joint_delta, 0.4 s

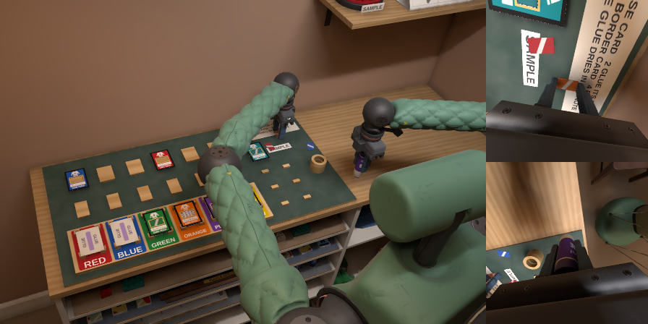R joints 113 84 -112 138 -88 89 -24, 496 -400 122, 0 0 -100, -98 22 0, 29. L joints 85 -13 -92 51 -93 86 -40, 841 -358 21, 0 0 -100, 97 -25 0, 37. Torso joints 572. Base. Camera -132 600 1163, 55 -46 -69, -58 -81 7

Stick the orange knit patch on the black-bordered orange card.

R500500500500500500500492 L506503503506503506498498 B500500500
